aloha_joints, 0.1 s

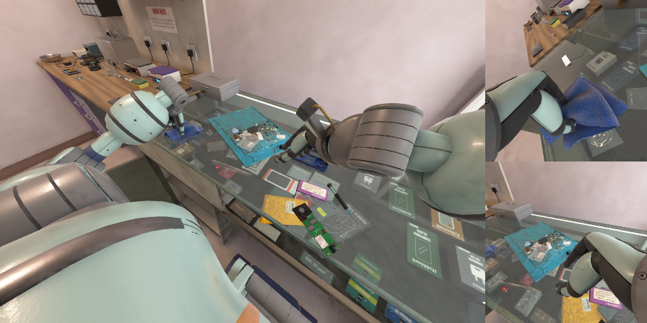R joints 91 16 -82 126 51 -76 117, 401 146 144, -9 55 -83, 99 14 -1, 20, tips 15 22 125, 15 72 126, 6 43 74, -10 41 66. L joints -5 64 19 116 30 -114 83, 388 588 26, 0 1 -100, -12 -99 -1, 14, tips 16 -27 123, 16 -68 124, 7 -43 70, -10 -40 62. Torso joints 317. Camera 111 49 413, 55 42 -72, 60 -80 -1
[-0.083, 1.112, 0.337, 2.031, 0.525, -1.982, 1.456, 0.15, 0.016, -0.027, 0.123, 0.016, -0.068, 0.124, 0.007, -0.043, 0.070, -0.010, -0.040, 0.062, 1.587, 0.277, -1.437, 2.191, 0.883, -1.325, 2.039, 0.21, 0.015, 0.022, 0.125, 0.015, 0.072, 0.126, 0.006, 0.043, 0.074, -0.010, 0.041, 0.066, 0.317]

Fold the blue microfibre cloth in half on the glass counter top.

[-0.050, 1.149, 0.247, 2.118, 0.585, -2.042, 1.586, 0.20, 0.015, -0.020, 0.124, 0.015, -0.074, 0.125, 0.006, -0.043, 0.073, -0.010, -0.040, 0.065, 1.588, 0.277, -1.437, 2.192, 0.883, -1.325, 2.039, 0.21, 0.015, 0.022, 0.125, 0.015, 0.071, 0.126, 0.006, 0.043, 0.074, -0.010, 0.040, 0.065, 0.317]
